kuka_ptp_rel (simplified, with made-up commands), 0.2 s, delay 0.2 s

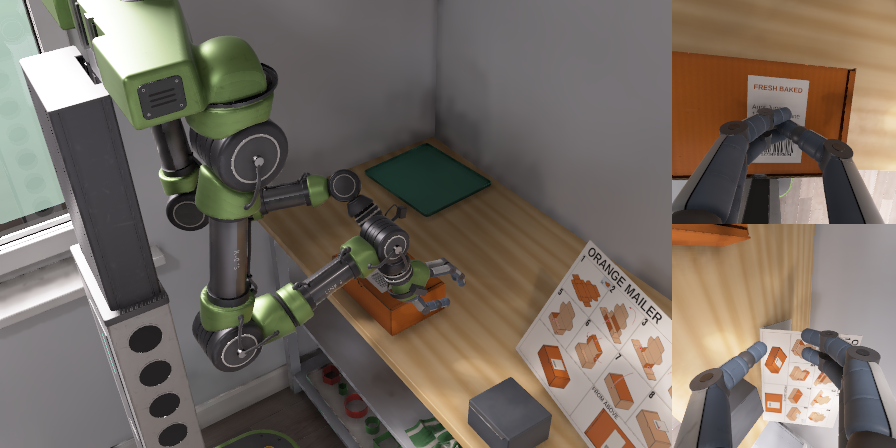R joints -3 -17 123 -6 -91 4, 489 -231 187, 82 -9 -57, 57 4 82, 37, tips 0 -28 146, 12 27 147, -12 27 146. L joints -26 -3 100 34 -64 106, 485 -22 110, 32 -6 -95, 4 -100 8, 0, tips 0 1 141, 12 -1 145, -12 -1 143. Torso joints 742. Base. Camera -258 -1206 1296, 36 71 -60, 87 -49 -6

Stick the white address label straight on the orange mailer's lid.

R: PTP_REL {A1 0.00, A2 0.09, A3 -0.11, A4 0.00, A5 -0.01, A6 0.00}
R: GRIP(37.5)
L: PTP_REL {A1 -0.08, A2 -0.04, A3 -1.18, A4 0.33, A5 1.04, A6 -0.67}
